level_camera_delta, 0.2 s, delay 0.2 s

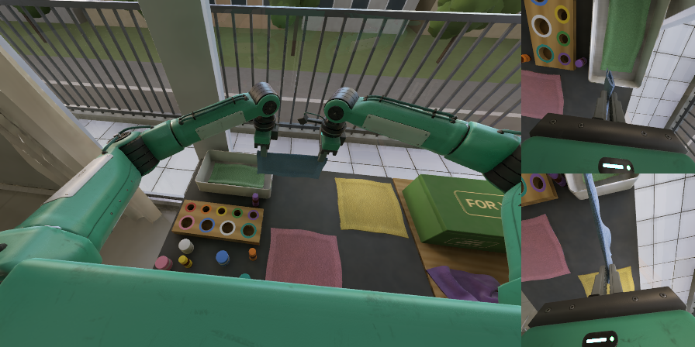R 213 497 457, 0 100 3, 15 -3 99, 6. L 12 498 483, 1 100 2, 16 -2 99, 6. Base. Head 5 52. Camera 723, 0 79 61, 100 0 0

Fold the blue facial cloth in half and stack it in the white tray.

R439499535505499499501 L439500535505499500501 B500500500
